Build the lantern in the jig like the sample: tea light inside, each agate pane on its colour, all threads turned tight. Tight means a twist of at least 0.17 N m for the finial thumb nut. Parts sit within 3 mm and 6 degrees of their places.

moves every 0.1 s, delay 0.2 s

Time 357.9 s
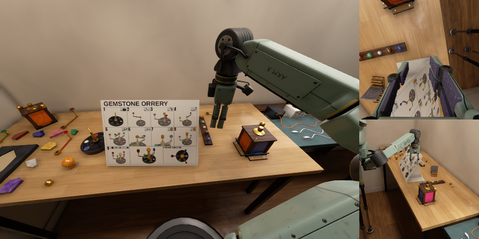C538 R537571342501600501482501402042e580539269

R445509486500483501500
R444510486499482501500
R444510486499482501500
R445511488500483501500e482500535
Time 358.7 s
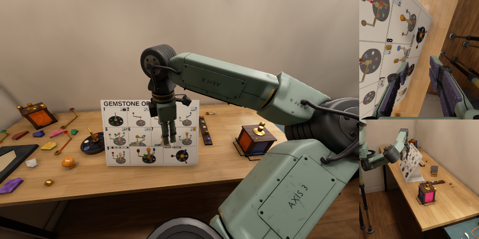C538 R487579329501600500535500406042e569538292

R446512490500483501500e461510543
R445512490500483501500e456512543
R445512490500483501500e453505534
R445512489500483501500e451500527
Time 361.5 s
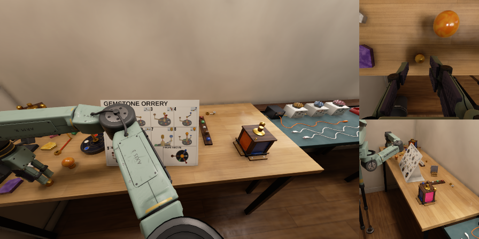C538 R368612306500600500600500509042e456559322

R501523503
R501520501
R501515500
R500509500
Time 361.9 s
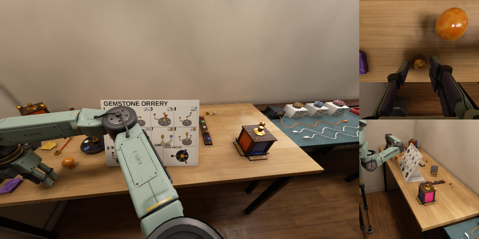C538 R368620307500600500600500509042e457562323

R500504500
hold
hold
hold
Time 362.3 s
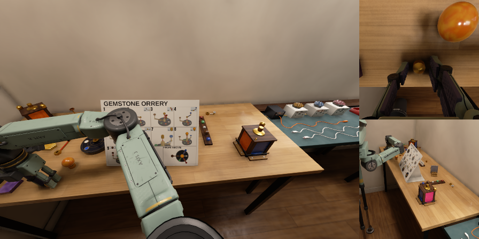C538 R368623307500600500600500509042e457564324

R500500500500500500476
hold
hold
hold
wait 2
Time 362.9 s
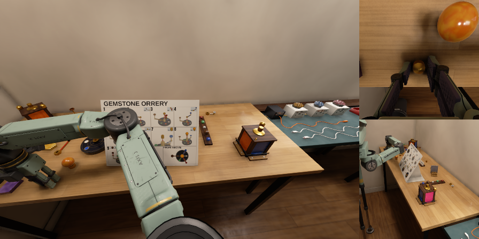C538 R368623307500600500600500509029e457564324

hold
R500500500500500500493
R500494500500500500504
R501483501
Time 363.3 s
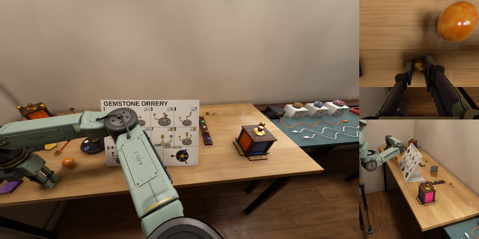C538 R368623307500600500600500509022e457564324

R510473502500497500500
R524466504500492500500
R537471506500488500500
R547479508500485500500
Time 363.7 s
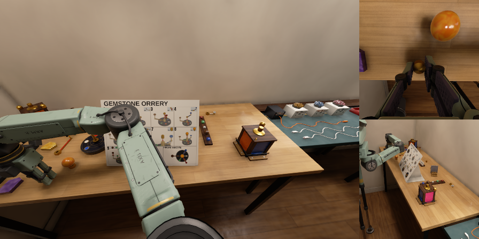C538 R371615308500600500599500512022e459561324

R553488508500484499500
R555490508499483499500
R556490508499482499500
R555491509500483499500
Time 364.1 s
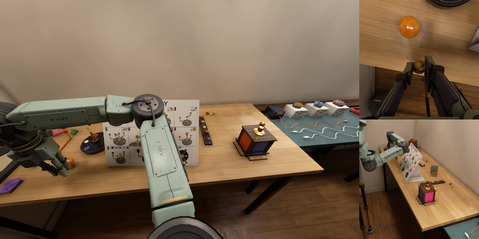C538 R391607311499600501594501534022e477555330

R555491509500483498500
R556490509499482498500
R556490508499482499500e553509501
R556491509500483499500e554508497
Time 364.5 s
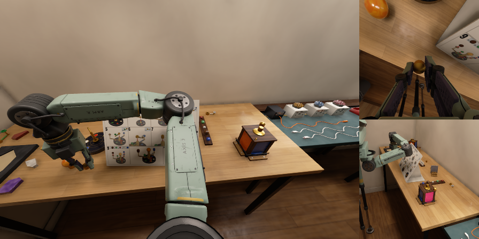C538 R415603315500600500583500556022e499555334

R555491509500483499500e556496489
R556490509500482499500e558492483
R556490508499482499500e558489477
R554490508499483499500e555493475
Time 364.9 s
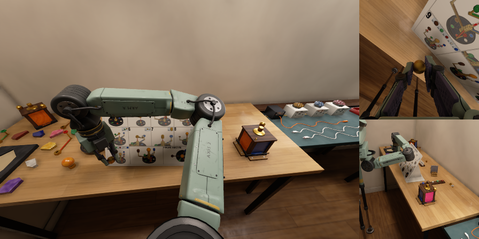C538 R438599319499600501566500575022e523556332

R555490509500483499500e555493470
R556490509500482499500e552500469
R556490509500482499500e551498463
R554490509499483499500e546496460
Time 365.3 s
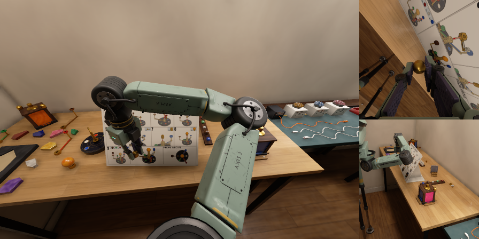C538 R458595322500600500548500588022e547553322

R555490509499483499500e542496457
R555490509500483500500e538497454
R554490508500483500500e533496453
R556489509500482499500e529491449
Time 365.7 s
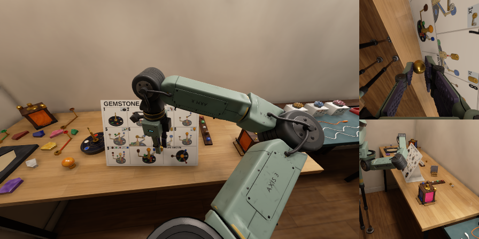C538 R485590326500600500521500598022e567553305

R555490509500483499500e523492453
R555490509500483499500e519494455
R554490509500482499500e514494459
R554491508500482499500e511496463
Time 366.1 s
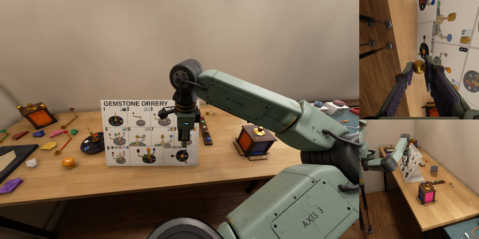C538 R506586329500600500499500600022e580550284

R555490509500482499500e508494464
R555490509500483500500e506498471
R554490509500483499500e504496474
R554490509500483499500e503498481
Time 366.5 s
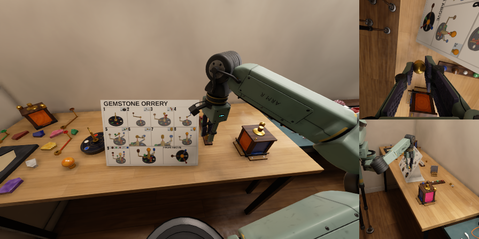C538 R532582333500600500470500595022e585549268

R553490509500483499500e500494483
R555490509500482500500e500497488
R554490509501482499500e499495492
R554490509501482499500e498493495
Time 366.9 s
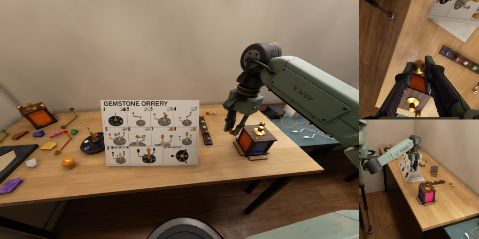C538 R555577337499600499447500585022e586547259

R551492509500484499500e499497500
R544496508500486499500e501503505
R531503506500489499500
R518511505501493499500e502505500
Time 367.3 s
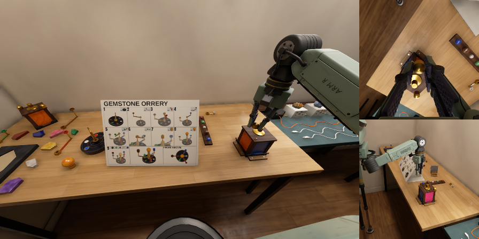C538 R578574340499600500428500570022e586546257

R509514503e500500496
R503512501500499499500e498495495
R500506501e498495497
hold
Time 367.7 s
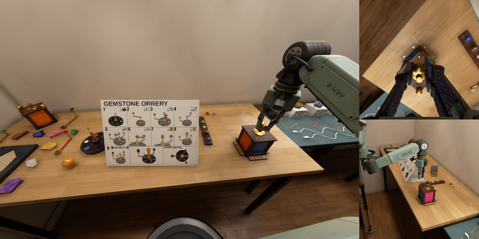C538 R585578341500600500423500563022e587547257

hold
hold
R499509500
R499519500
R500524499
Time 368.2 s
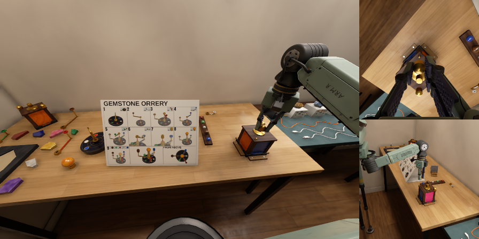C538 R585579342500600500422500563022e586546256

R500522500
R500518500
R500513500
R500509500
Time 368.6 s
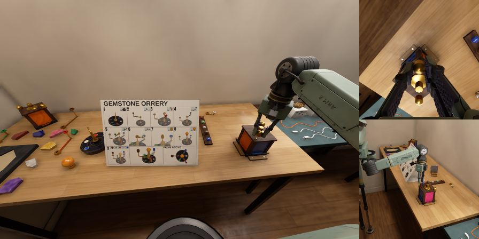C538 R585588342500600500422500563022e588550255

R500507500
R500505500
R500504500
R500503500
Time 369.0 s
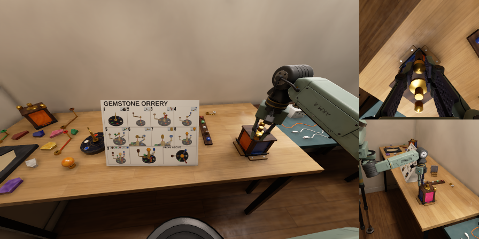C538 R585592342500600500422500563022e589553254

hold
hold
R500501500500511500507
R500501500500524500500
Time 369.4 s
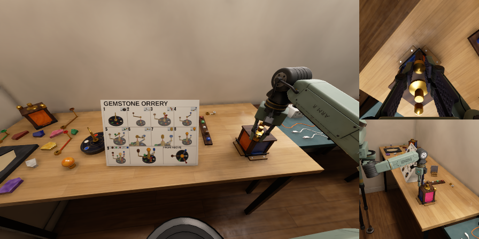C538 R585593342500600500422500563022e589553254

R500501500500539500500
R500501500500549500500
R500501500500554500500e494483497
R500501500500555500500
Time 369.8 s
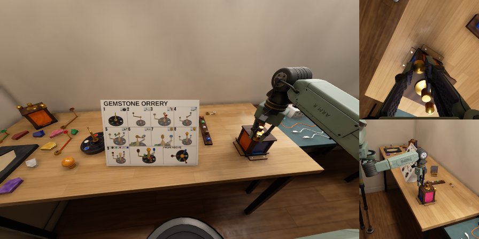C538 R585593342500600500446500584022e589551253

R500501500500554500500e498495499
R500501500500554500500e500499500
R500501500500555500500e499497500
R500501500500555500500e500501501
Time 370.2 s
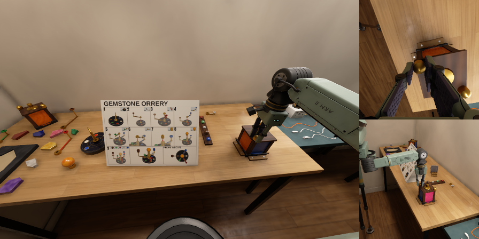C538 R585593342500600500522500597022e587546252

R500501501500554500500
R500501501500555500500e501503501
R500501501500556500500e501501501
R501501501500554500500e501502501
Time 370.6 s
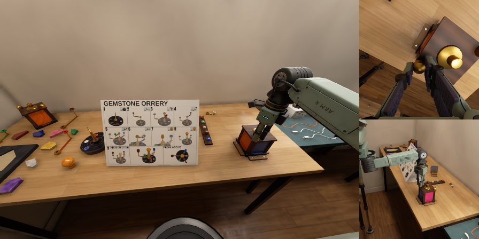C538 R585593342500600500586500552022e586545252

R501501500500555500500e501502500
R501501500500554500500e500500500
R501501500500555500500e501502500
R501501500500556500500
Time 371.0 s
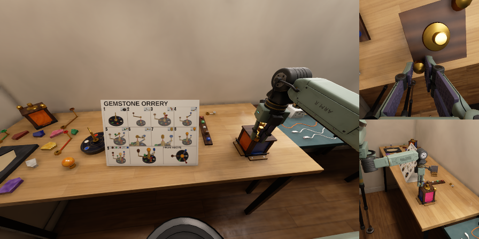C538 R585594342500600500597500474022e587546252

R501501500500555500500e500500500
R501501500500555499500e501502500
R501501500500554500500e500500500
R501501500500555500500e501502500
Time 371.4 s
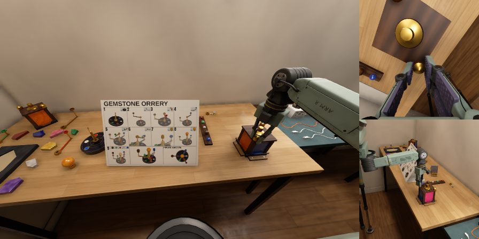C538 R585594342500600500556500417022e586545252

R501501500500555500500
R501501500500556499500e501503500
R501501500500555499500e501503500
R501501500500552500500e501502500
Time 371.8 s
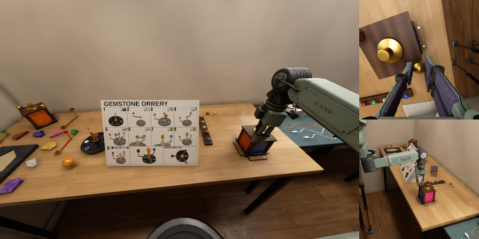C538 R585594342500600500480500402022e586545252

R501501500500544500500e502504500
R501501500500532500500
R501501500500517500500
hold
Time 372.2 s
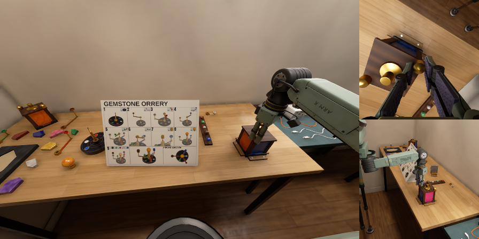C538 R585594342500600500413500450022e587547253

hold
R500500500500500500500
hold
hold
hold
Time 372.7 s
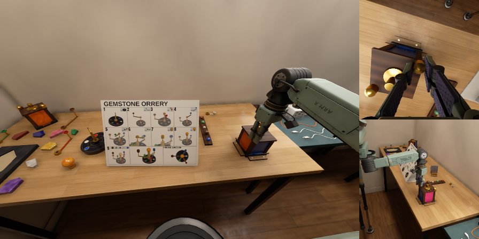C538 R585594342500600500407500464022e587546252

R500500500500500500510
R500500500500500500508
hold
hold
R500500500500499500500
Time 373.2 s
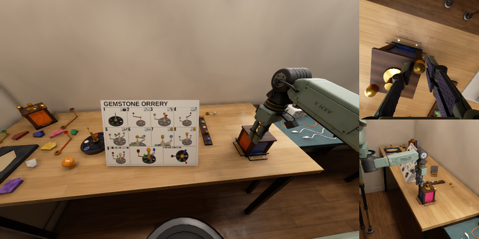C538 R585594342500600500407500464030e587546252

R500500500500490500500
R500501500500479499500
R500501500500465499500
R500500500500453500500
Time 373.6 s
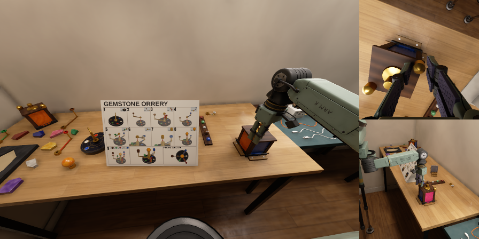C538 R585594342500600500411500455030e587546252

R500500500500446501500
R500500500500444500500
R500500500500444500500
R500500500500444500500e501503501
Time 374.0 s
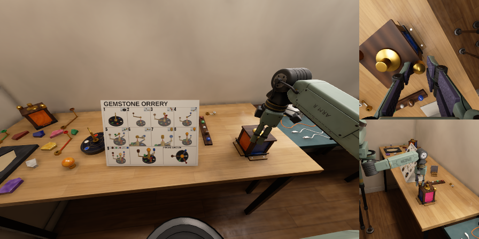C538 R585594342500600500460500408030e588551253

R500500500499444500500
R500500500500444500500
R500500500500444500500e499497499
R501500500500443500500
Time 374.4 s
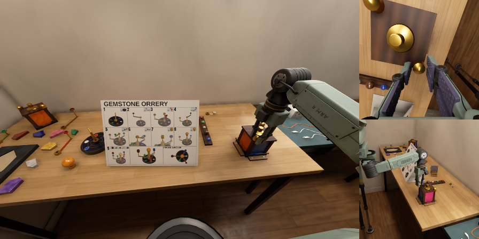C538 R585594342500600500531500405030e589554254

R500499499500443500500e499497499
R500501500500445500500e499497499
R500500500500444500500
R500500500500444500500e501503501
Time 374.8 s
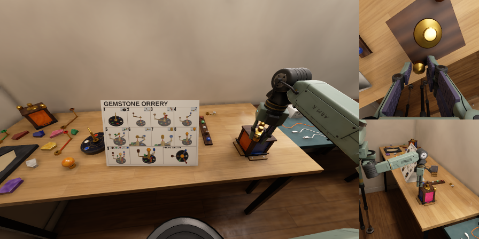C538 R585594342500600500591500458030e589554254

R500500500500444500500e499496499
R500499500500444500500
R500500500500443500500e500499500
R500501500500444500500e499497500
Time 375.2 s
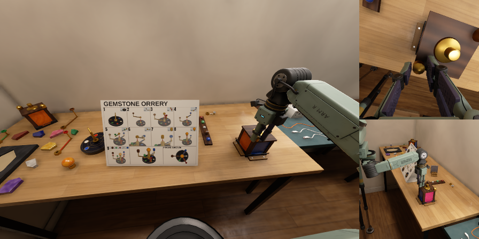C538 R585594342500600500588500547030e589554254

R500500499500444500500
R500500500500444500500e500501501
R500500501499444500500e499497501
R500499500499444500500
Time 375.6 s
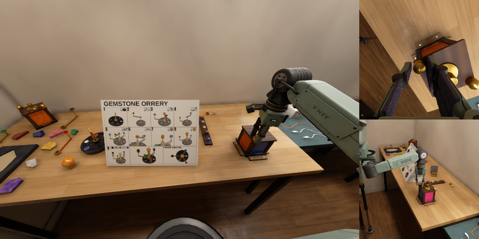C538 R585594341500600500525500597030e589554254

R500500500500444500500e500500500
R500501500500444500500e500499498
R500499499500444500500
R500500500500444500500
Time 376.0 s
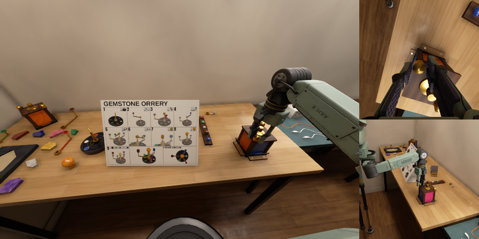C538 R585594342500600500447500585030e589554254

R500500500500453500500
R499500500500465500500
R500500500500480500500
R500500500500492500500
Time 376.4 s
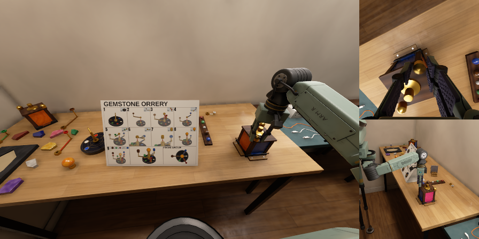C538 R585594341500600500404500527030e590558255

hold
R500500500
R500500500500500500490
hold
hold
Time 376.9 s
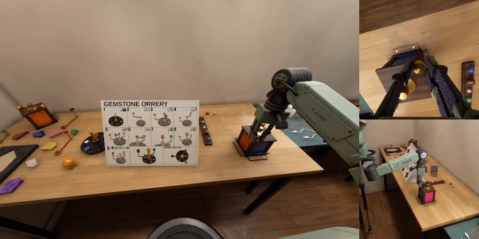C538 R585594341500600500401500515030e591559255

hold
R500500500500500500496
hold
R500500500500501500500
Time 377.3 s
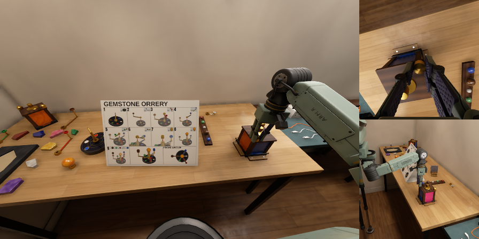C538 R585594341500600500401500515022e591559255

R500500500500509500500e496485497
R500500500500521500500e494477495
R500500500500535500500
R500501500500547500500
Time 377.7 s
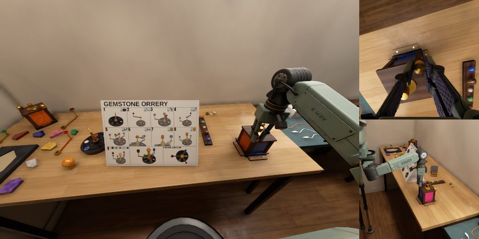C538 R585594341500600500401500517022e590556254

R500501500500554500500
R500501500500556500500
R500501501500556500500
R500501501500556500500
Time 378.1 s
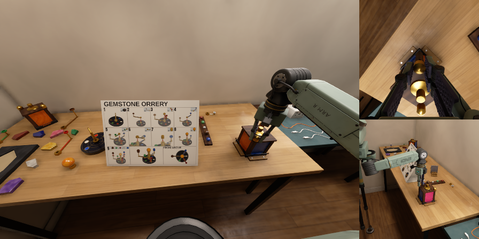C538 R585594341500600500433500574022e588550253

R500500500501556500500e497494498
R501501500501557500500e502505499
R501501500500557500500e502505500
R501501500500557500500e501501500
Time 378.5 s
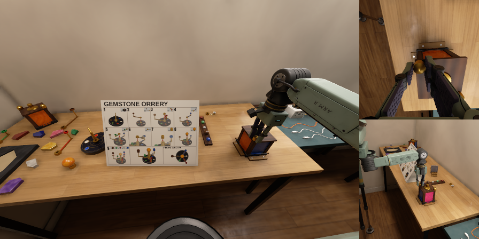C538 R585594342500600499498501600022e586545252

R501500500500556499500e501502500
R501500500500555499500
R501500500500556499500e500501500
R501500500500556499500
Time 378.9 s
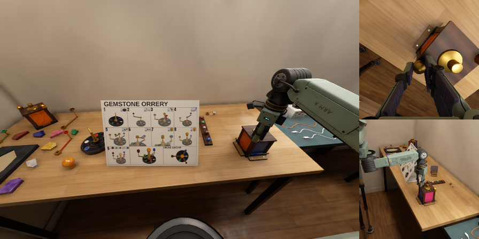C538 R585594341500600500572501569022e587546252

R501500500500557499500e501503499
R501501500500556499500e501503499
R501500500500555499500
R500500500500556499500e500499499
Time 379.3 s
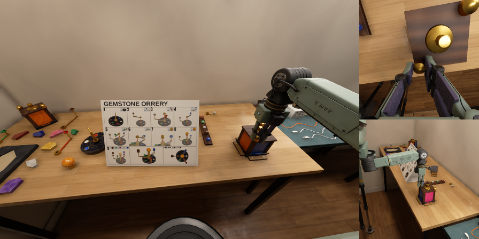C538 R585594342500600500599500483022e587546252

R500500500500556499500
R500501500500557499500e501502500
R500501499500557499500e500501500
R500501499500556500500e500500500
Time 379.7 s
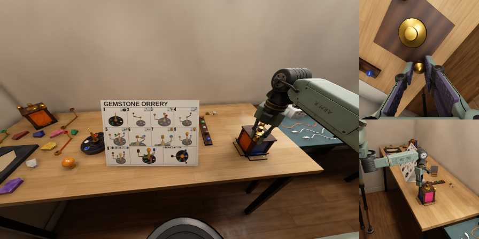C538 R585594342500600500556500417022e586546252

R500501499500556500500e500500501
R500500500500556500500e499498500
R500500500500556500500e501502501
R500500500500555500500
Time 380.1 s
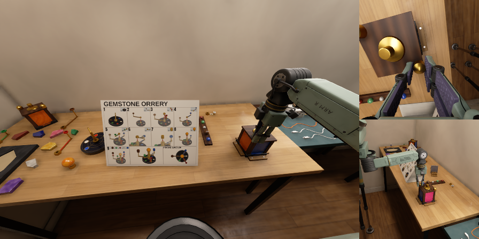C538 R585594342501600500476500403022e586546252

R500500500500547501500e499497500
R500500500500535500500e502506501
R500500500500520500500
hold
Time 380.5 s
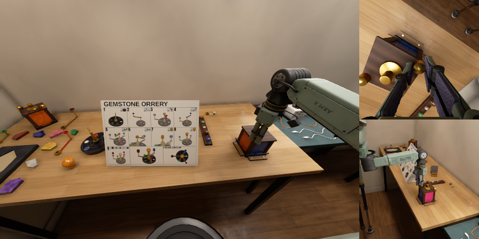C538 R585594342501600500419500441022e586545252

hold
R500500500500500500510
R500500500500500500508
hold
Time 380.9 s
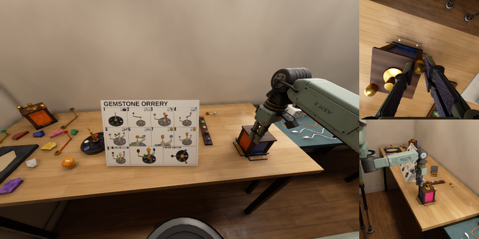C538 R585594342501600500407500463022e587546252

hold
hold
R500500500500491500500
R500500500500479500500e504510502
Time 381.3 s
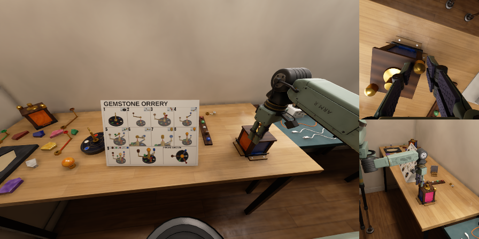C538 R585594341501600500407500463030e587546252

R499501500500465500500
R499501500500452500500
R500500500500446500500
R500500500499444500500
